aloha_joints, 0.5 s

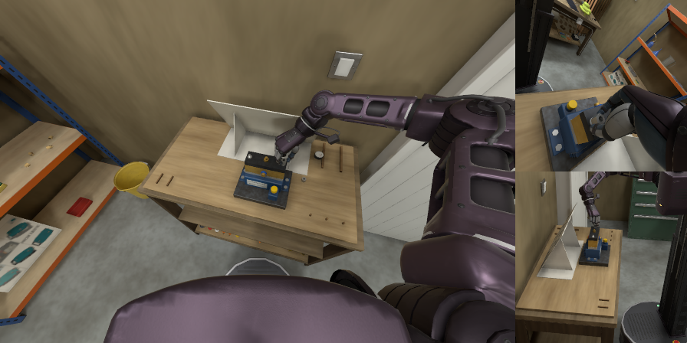R joints 93 41 -112 91 131 -57 -79, 458 -91 197, 0 0 -100, -35 94 0, 7, tips 13 27 105, 13 57 106, 5 36 62, -8 34 55, -18 33 50. Torso joints 786. Base. Head 0 57. Camera 121 -2 653, 54 0 -84, 0 -100 0
[1.628, 0.714, -1.946, 1.589, 2.287, -1.003, -1.371, 0.08, 0.013, 0.027, 0.105, 0.013, 0.057, 0.106, 0.005, 0.036, 0.062, -0.008, 0.034, 0.055, -0.018, 0.033, 0.050, 0.786, 0.000, 0.000, 0.000, 0.001, 0.997]

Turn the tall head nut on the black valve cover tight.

[1.705, 0.790, -2.047, 1.758, 2.161, -0.721, -0.976, 0.00, 0.014, 0.041, 0.101, 0.015, 0.043, 0.102, 0.005, 0.036, 0.058, -0.008, 0.034, 0.052, -0.017, 0.033, 0.047, 0.785, 0.000, 0.000, 0.000, -0.001, 0.997]
